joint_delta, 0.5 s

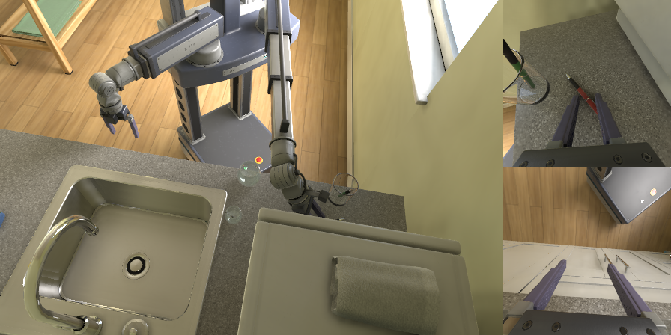R joints 79 2 5 0 -90 -33, 127 -572 889, 0 0 -100, 72 70 0, 80. L joints -37 194 208 -36 -79 -105, 813 -227 938, 50 34 -80, 57 -82 0, 30. Torso joints 639. Camera 962 -656 1856, -40 34 -85, 58 81 5

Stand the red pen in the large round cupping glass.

L509502502534495486500
